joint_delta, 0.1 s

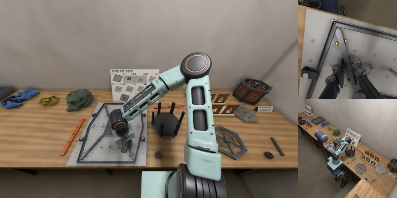R joints 12 55 76 134 -71 58 84, 247 261 885, 0 0 -100, -47 88 0, 15. Torso joints 371. Base. Camera 3 135 1512, 73 0 -69, 0 -100 0

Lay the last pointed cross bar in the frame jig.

R499500499500499499501511
